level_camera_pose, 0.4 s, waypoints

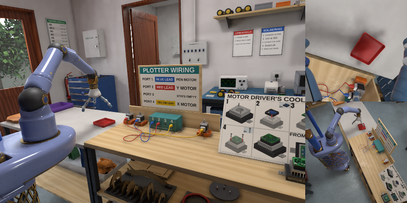R -428 364 1357, 1 100 0, 61 0 79, 142, tips 0 -108 127, 95 55 129, -94 55 130. Base. Camera 485, -1 24 97, 100 6 0
R393591589501600500561500579142t500500500i500500500m500500500 B500500500

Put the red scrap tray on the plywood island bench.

R401607603501600500561499579142t500499500i500501500m499501499
